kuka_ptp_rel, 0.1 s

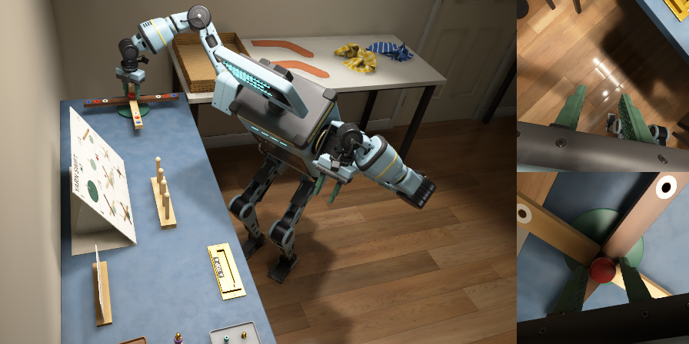R joints 49 140 -45 99 140 -64 137, 315 -637 81, 0 0 -100, -26 97 0, 43. L joints 156 77 -70 130 110 -110 56, 385 349 193, 34 0 -94, 0 -100 0, 44. Torso joints 227. Base. Camera 1388 703 1147, -65 -39 -65, -60 79 12

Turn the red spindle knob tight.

R: PTP_REL {A1 5.37, A2 -3.65, A3 1.08, A4 0.34, A5 -6.09, A6 -3.96, A7 -6.76}
L: PTP_REL {A1 0.02, A2 0.03, A3 0.03, A4 0.09, A5 0.04, A6 0.00, A7 0.06}
